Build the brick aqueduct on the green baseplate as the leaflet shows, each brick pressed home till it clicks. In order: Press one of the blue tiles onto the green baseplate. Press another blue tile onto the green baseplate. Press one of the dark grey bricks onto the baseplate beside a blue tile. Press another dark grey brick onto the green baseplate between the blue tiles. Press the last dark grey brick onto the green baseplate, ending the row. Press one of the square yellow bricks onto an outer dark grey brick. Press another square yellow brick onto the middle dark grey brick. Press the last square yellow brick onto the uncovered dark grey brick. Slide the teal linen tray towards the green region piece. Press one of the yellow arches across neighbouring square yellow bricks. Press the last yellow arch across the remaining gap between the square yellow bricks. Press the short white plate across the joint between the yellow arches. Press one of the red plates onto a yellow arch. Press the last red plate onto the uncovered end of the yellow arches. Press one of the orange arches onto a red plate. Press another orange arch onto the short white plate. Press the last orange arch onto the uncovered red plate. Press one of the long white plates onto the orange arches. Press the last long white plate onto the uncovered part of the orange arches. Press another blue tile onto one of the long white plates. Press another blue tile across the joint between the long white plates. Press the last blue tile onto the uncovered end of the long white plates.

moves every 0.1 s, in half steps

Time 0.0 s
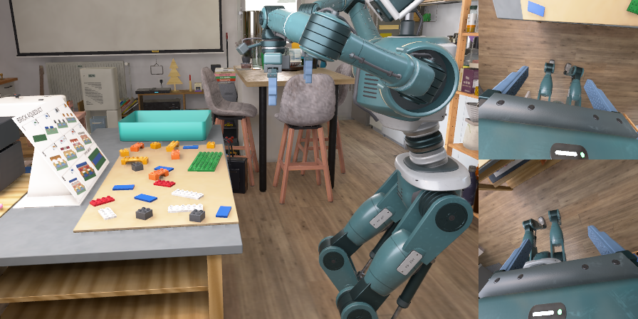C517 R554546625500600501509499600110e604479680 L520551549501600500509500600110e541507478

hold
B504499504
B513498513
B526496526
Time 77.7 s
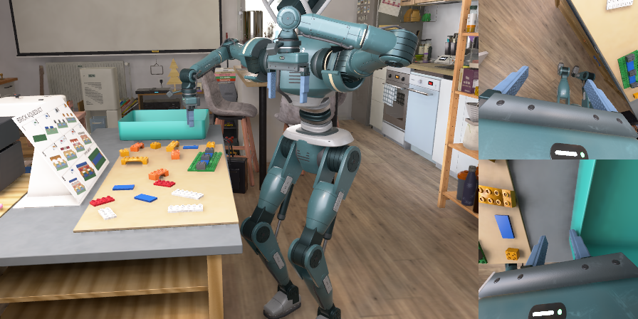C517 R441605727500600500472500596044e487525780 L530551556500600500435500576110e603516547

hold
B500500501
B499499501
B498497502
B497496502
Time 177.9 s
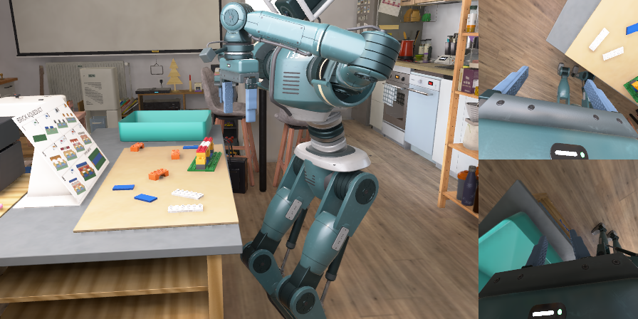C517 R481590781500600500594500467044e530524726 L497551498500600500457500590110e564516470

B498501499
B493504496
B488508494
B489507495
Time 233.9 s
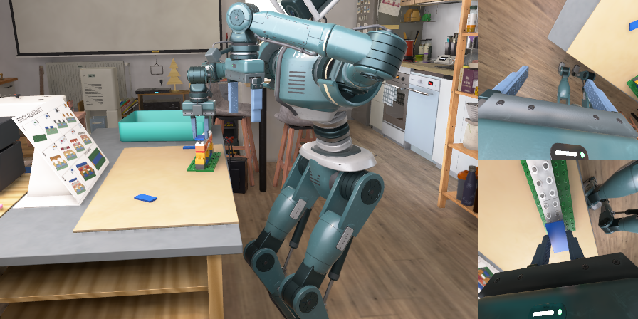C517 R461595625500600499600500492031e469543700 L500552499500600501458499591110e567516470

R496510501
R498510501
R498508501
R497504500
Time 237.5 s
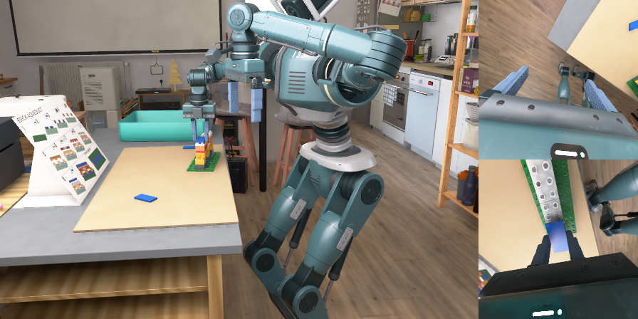C517 R461597625500600503600501492031e468543698 L500552499500600500458499591110e567516470

R502504499
R503504500
R504504505
hold
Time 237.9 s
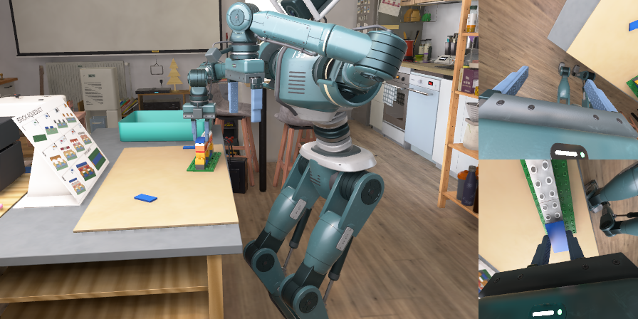C517 R461597625500600503600501492031e468544698 L500552499500600501458499591110e567516470

R499502506
R496502505
R497502502
R496502501
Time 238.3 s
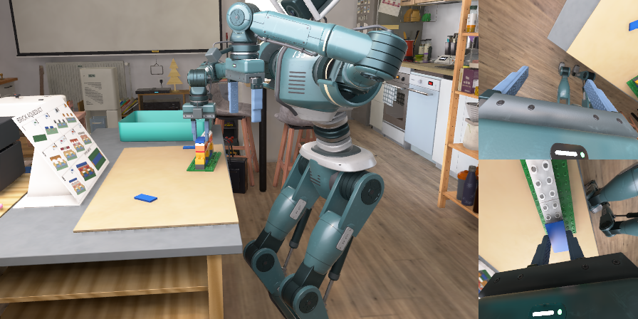C517 R461597625500600503600500492031e468543699 L500552499500600501458499591110e567516470

R498502497
hold
R499506498
R500508500
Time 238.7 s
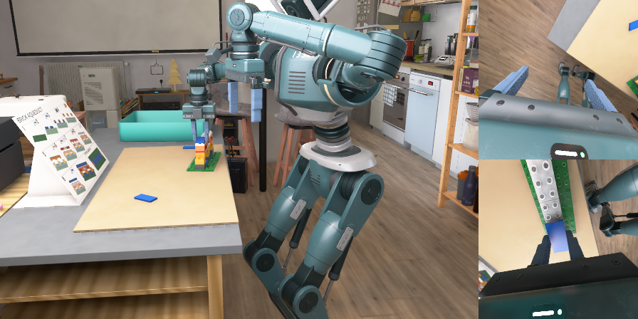C517 R461597625500600503600500492031e467544698 L500552499500600500458499591110e567516470

R500510500
R500514500
hold
hold
R500508500
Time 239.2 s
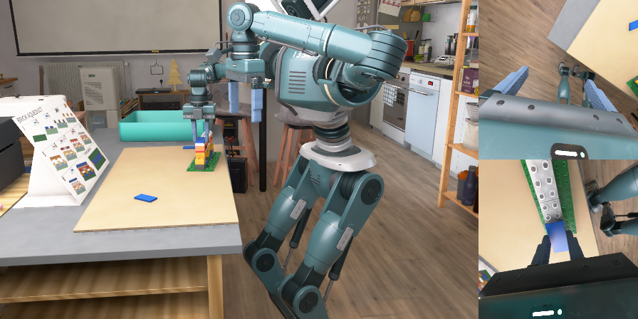C517 R461597625499600503600501492031e468544698 L500552499500600500458499591110e567516470

R500502500502500499510
R500502500502500499509
hold
hold
R500498500
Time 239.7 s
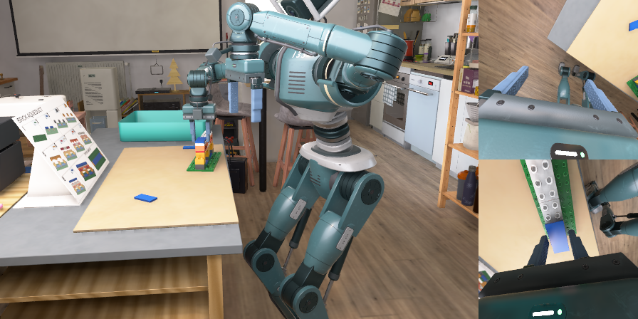C517 R461597625500600504600500492040e467544698 L500552499500600501458499591110e567516470

R500488500
R500480500
R501484502
R500494503
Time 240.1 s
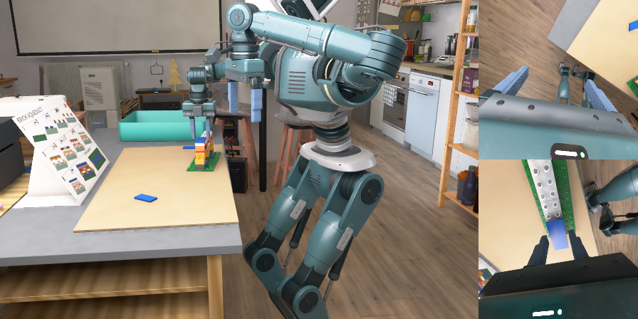C517 R461595625500600504600500492040e467543698 L500552499500600501458499591110e567516470

hold
hold
R500500500
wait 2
R499500498496500501500
R500500497493500500472
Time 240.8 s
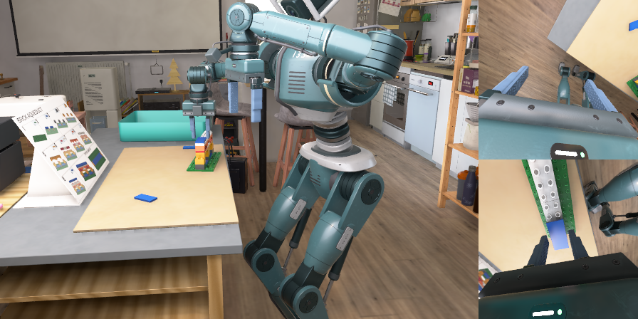C517 R461594625500600503600500492040e468543699 L500552499500600501458499591110e567516470

R502500499493500500500
hold
hold
hold
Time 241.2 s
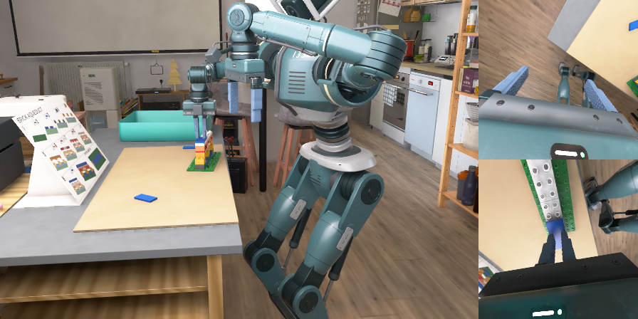C517 R461594625500600500600500492012e469542700 L500552499500600501458499591110e567516470

hold
R500502500
R500510500
R500518500
R500524500500500497500
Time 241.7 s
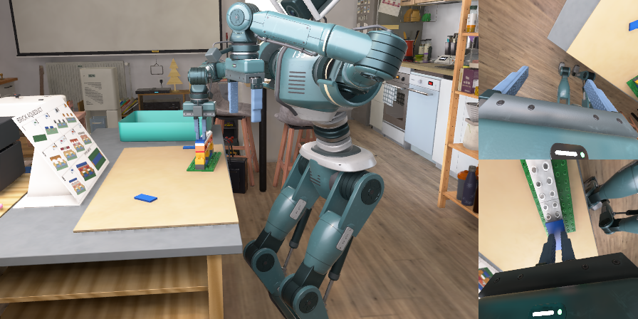C517 R461595625499600500600501492012e469543700 L500552499500600501458499591110e567516470

R500532500501500494500
R500534500
R500538500
R500540500500500503500
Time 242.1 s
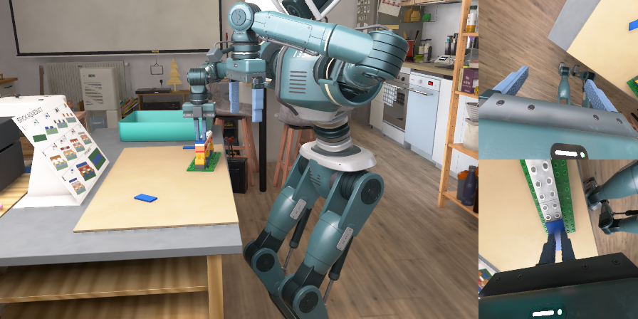C517 R461596625500600500600500492012e469543700 L501552499500600501458499591110e567516470

R496502501500500500500
hold
hold
hold
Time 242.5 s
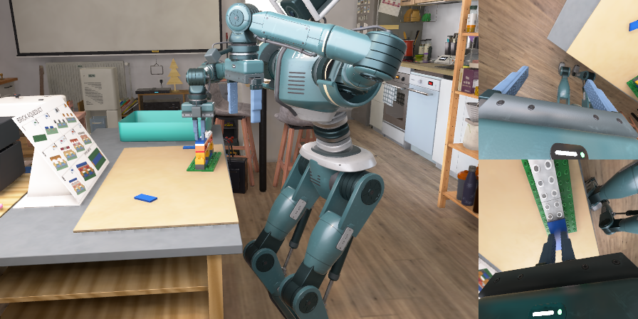C517 R460596625500600500600500492012e469543700 L500552499500600501458500591110e567516470

hold
hold
hold
R507514500499500496500
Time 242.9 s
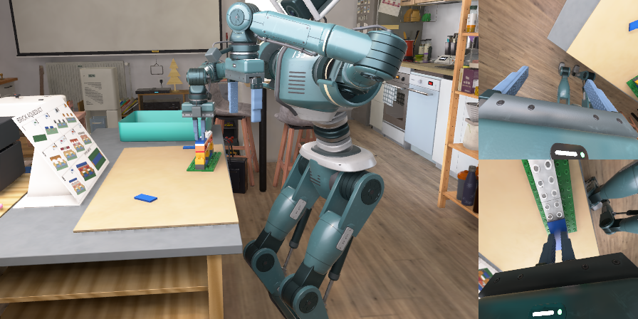C517 R461596625500600500600500492012e469543700 L500552499500600500458499591110e567516470

R510524500500500493500
R510534500
R510542500
R510542500500500500500
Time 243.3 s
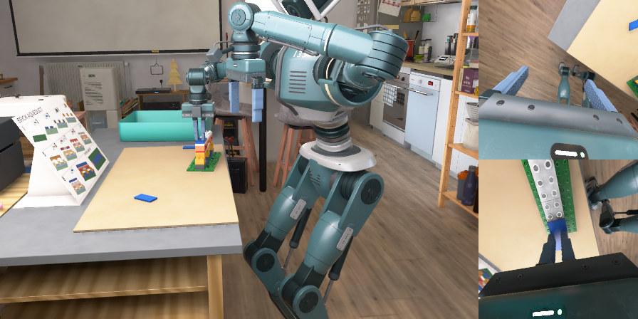C517 R461596625500600500600500492012e469543700 L501552499500600501458499591110e567516470

R510542500501500504500
R496502501499500496500
hold
hold
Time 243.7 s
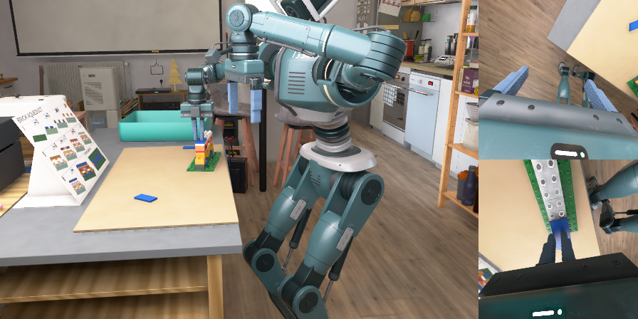C517 R460596625500600500600500492012e469543700 L500552499500600501458500591110e567516470

hold
hold
R510514500500500497500
R517524500501500494500
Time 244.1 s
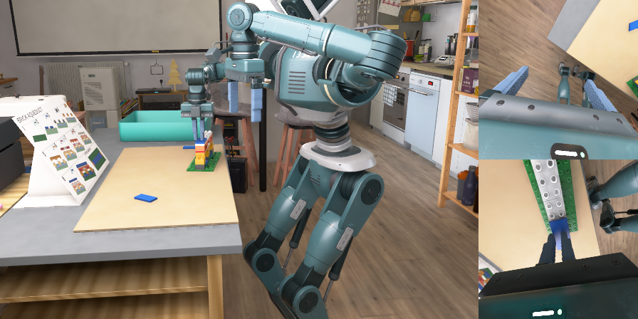C517 R460596625500600499600500491012e469543700 L500551499500600501458499591110e567516470

R517536500
R517548500
R516550501502498499500
R497502500500500500500
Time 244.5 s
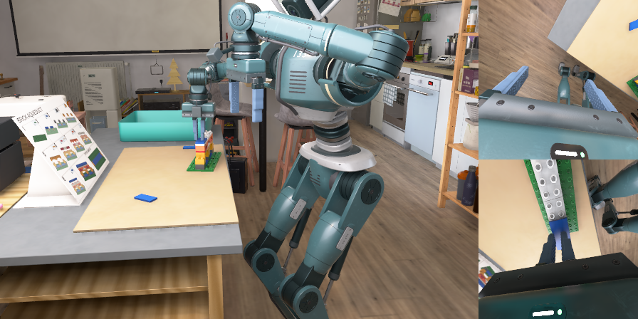C517 R460596625497600500600503492012e469543700 L500552499500600501458499591110e567516470

hold
hold
hold
hold
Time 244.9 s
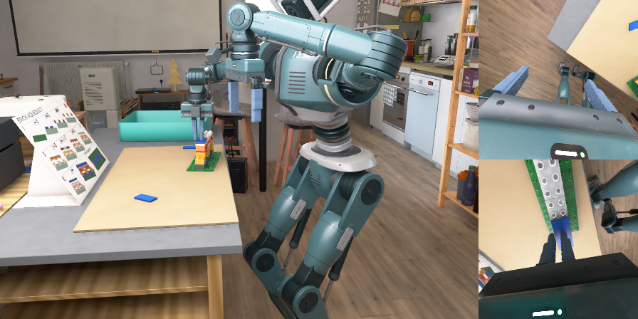C517 R459596625498600500600502491011e469544700 L500551499500600501458499591110e567516470

R498494491499496496500
R493484478501490494500
R479480451500478497500
R468484427500470500532
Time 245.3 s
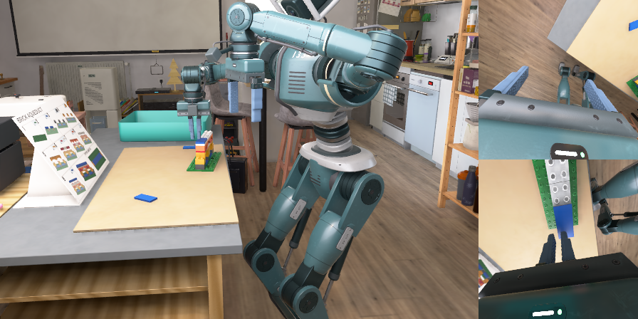C517 R456593618501600500600499502012e465545694 L500551499500600500458500591110e567516470

R460494413500464500500
R460504410500462500500
R460510410498464501500
R460516410498464501500
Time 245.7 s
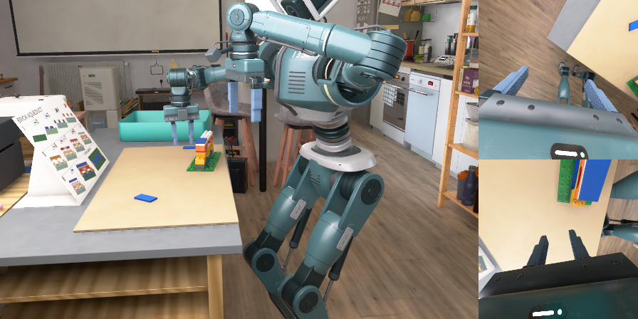C517 R448594599501600500596499528044e455548676 L500551499500600500458500591110e567516470

R459520411498462501500
R460524413498462501500
R460526413498462501500
R461528412498462501500
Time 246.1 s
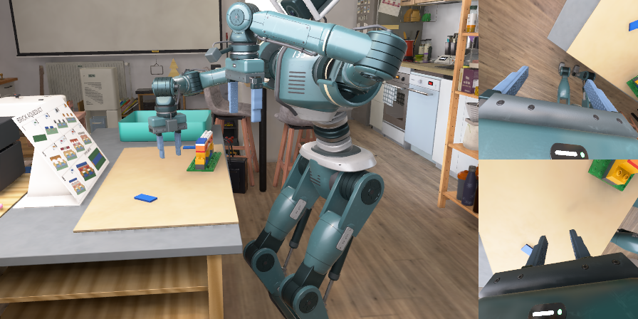C517 R439599581501600501584498554044e451550657 L500552499500600500458500591110e567516470

R461530412498462501500
R461534414498464501500
R461536414498464501500
R461538417498464501500
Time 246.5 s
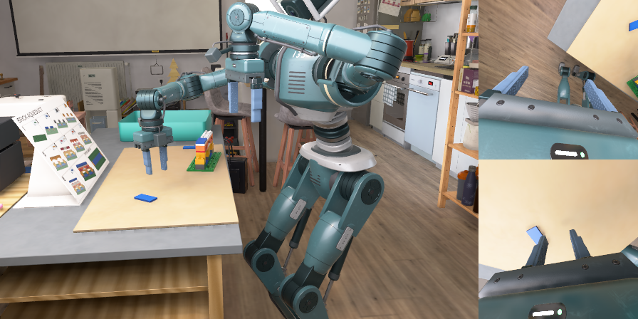C517 R431606563501600501567498574044e452551637 L500552499500600500458500591110e567516470

R465538426498466501500
R472534439498472501500
R480528457498480501500
R487522472498486501500
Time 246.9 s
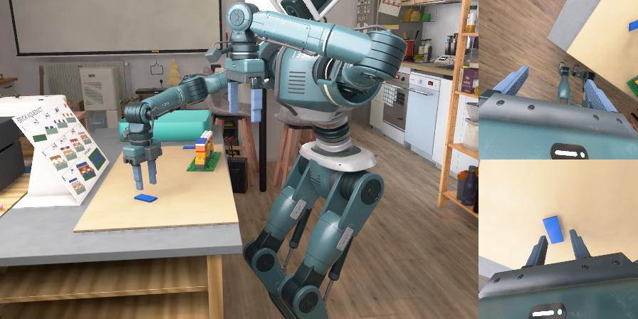C517 R425612552501600502552498585044e458551619 L500552499500600500458500591110e567516470

R492514486
R496506495
hold
hold
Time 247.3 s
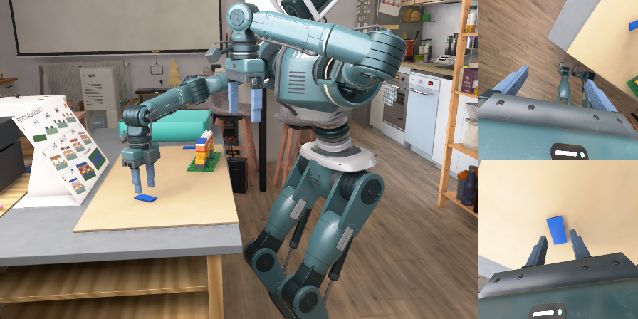C517 R425613551500600501551499586044e459551616 L500552499500600500458500591110e567516470

R500518500497500500500
R500536500
R500540500498500501500
R500530497
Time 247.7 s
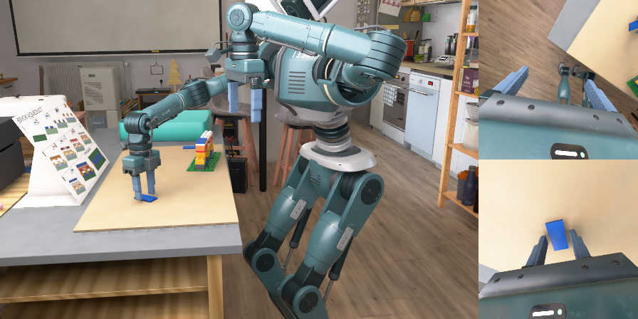C517 R424620551500600500551500586044e460554616 L500552499500600501458499591110e567516470

R502516499
R500506500
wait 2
R500504500500500500460
R500504500500500500460
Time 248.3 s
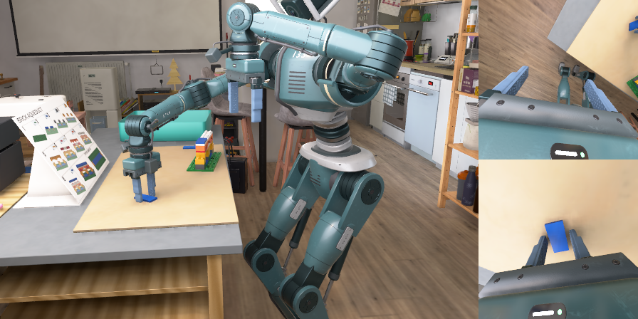C517 R425621551500600500551500586041e460555615 L500552499500600500458499591110e567516470

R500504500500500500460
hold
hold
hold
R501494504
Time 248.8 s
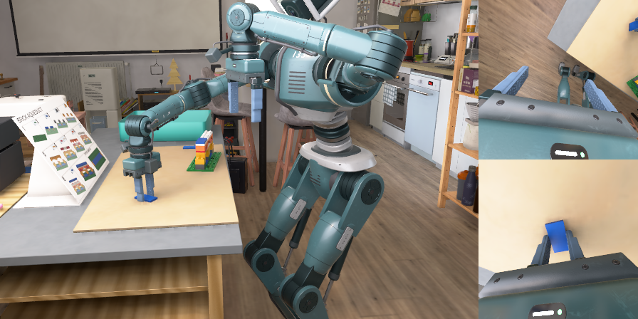C517 R425621551500600500551500586031e460555615 L500552499500600500458499591110e567516470

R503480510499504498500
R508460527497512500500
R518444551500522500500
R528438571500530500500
